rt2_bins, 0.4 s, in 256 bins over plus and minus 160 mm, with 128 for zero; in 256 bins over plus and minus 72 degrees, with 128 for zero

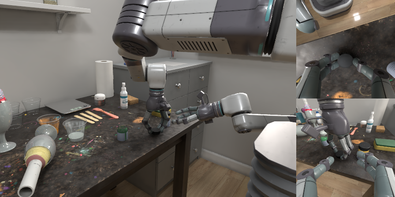R 507 -41 76, 88 29 -37, 32 -95 0, 56, tips 0 -38 145, 12 36 147, -12 36 146. L 580 12 22, 0 0 -100, 33 94 0, 31, tips 0 25 145, 12 -23 147, -12 -23 146. Camera 87 656 404, 61 -73 -29, -76 -64 2

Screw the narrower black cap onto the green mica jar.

0 134 141 127 128 128 128 141 128 128 128 128 128 128 128 128 128 134 138 178 128 128 131 222 128 127 128 128 129 127 128 129 128
